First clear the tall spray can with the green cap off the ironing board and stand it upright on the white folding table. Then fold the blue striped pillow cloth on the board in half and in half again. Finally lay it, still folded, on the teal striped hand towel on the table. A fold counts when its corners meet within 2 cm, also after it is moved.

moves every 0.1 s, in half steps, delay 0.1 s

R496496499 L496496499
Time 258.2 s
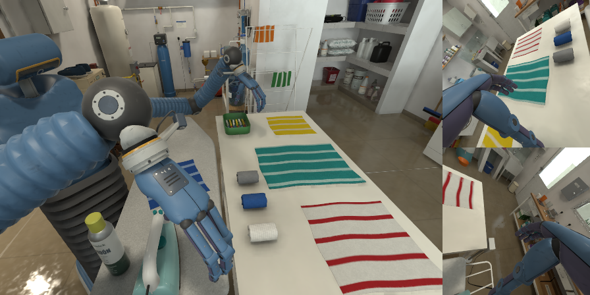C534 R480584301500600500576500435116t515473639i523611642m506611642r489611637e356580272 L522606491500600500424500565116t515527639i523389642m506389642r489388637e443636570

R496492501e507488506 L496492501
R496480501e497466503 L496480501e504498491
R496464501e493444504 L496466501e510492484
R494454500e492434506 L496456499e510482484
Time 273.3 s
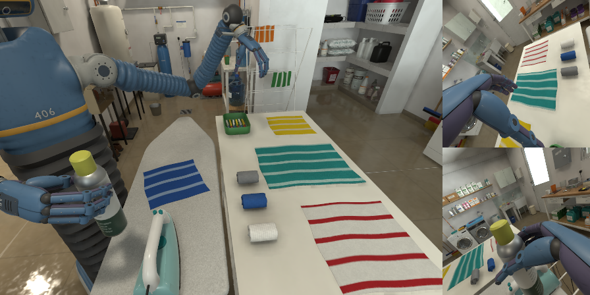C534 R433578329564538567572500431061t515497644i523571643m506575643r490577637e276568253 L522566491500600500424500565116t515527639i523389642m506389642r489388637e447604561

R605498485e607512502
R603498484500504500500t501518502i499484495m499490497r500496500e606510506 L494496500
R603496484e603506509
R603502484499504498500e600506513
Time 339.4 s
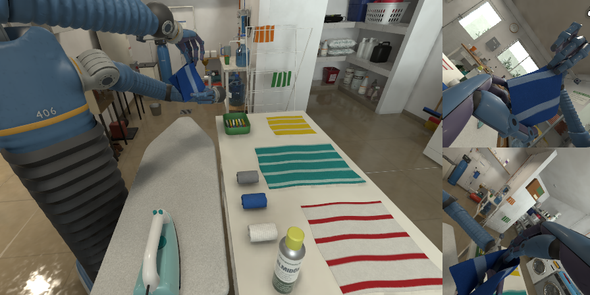C534 R464548458516591537536459584001t518532644i523549642m506548641r490580637e377491320 L458575454419477446442514580052t515507645i515414642m506466581r491469570e401618584

Lt500493499i500511500
Lt500494501i500510500
Lt500492501i500510500
Lt500490501i500511500
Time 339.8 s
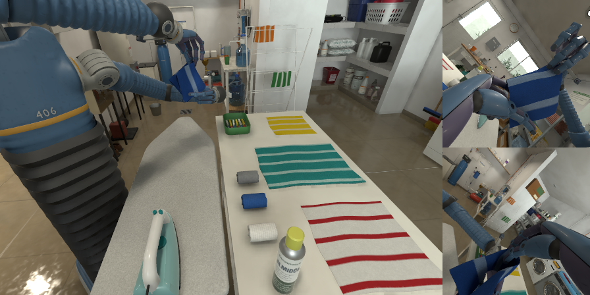C534 R464548458516591537536459584001t518532644i523549642m506548641r490580637e377491320 L458575454419477446442514580038t516499643i515427642m506466581r491469570e401618584

Lt499489501i500505500
Lt499488501i500505500
Lt499488500
Lt499494501i500508498m500501499r500499499
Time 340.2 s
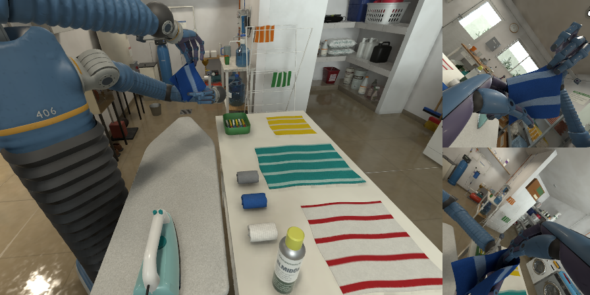C534 R464548458516591537536459584001t518532644i523549642m506548641r490580637e377491320 L458575454419477446442514580020t516486644i515437642m506465580r491469570e401618584

Lt499487501i501517495m500500496r500500496
Lt499483501i502520493r500500496
Lt499486500i501513496m501500496r500500496
Lt499492499i500505499m501500496r500499496
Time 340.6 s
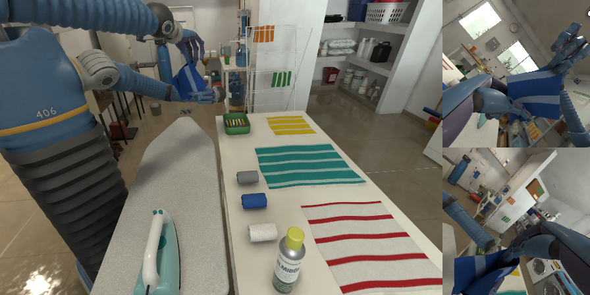C534 R464548458516591537536459584001t518532644i523549642m506548641r490580637e377491320 L458575454419477446442514580003t516475646i516452638m506464579r491469567e401618584

Lt499496499i500502500
Lt499498500i500501501m500500496r500499497
Lt498498500i500500501m500500496r500499497
Lt498499500i500500501r500498498
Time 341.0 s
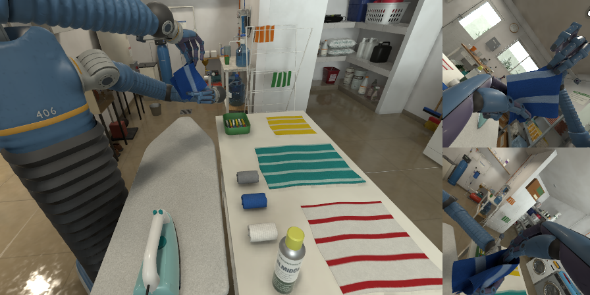C534 R464548458516591537536459584001t518532644i523549642m506548641r490580637e377491320 L458575454419477446442514580004t517476645i516450640m506463577r491467562e401618584

Lt498501499r500499501
Li499499500m500502498r500500503
Lr500501504
Li500499501m500503499r500501504
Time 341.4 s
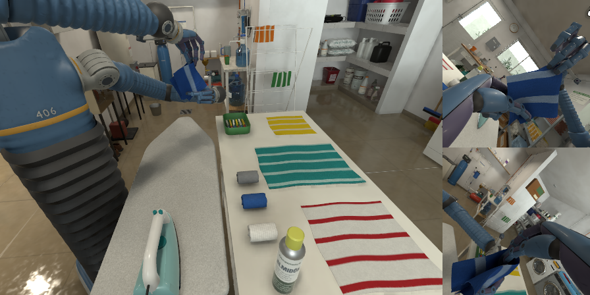C534 R464548458516591537536459584001t518532644i523549642m506548641r490580637e377491320 L458575454419477446442514580006t516478645i516450641m506463576r491466563e401618584

Lt498499500m500503500r500501503
Lm500502501r500501502
Lr500501502
hold
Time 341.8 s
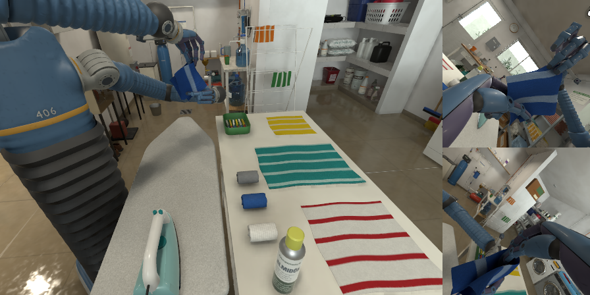C534 R464548458516591537536459584001t518532644i523549642m506548641r490580637e377491320 L458575454419477446442514580007t516479645i516449642m506464577r491468567e401618584

Lt499499500m501502501
Lr500500501
hold
Lm500501501
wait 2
L496496499
L493494496m500501502e496518491
L491494494e496528484
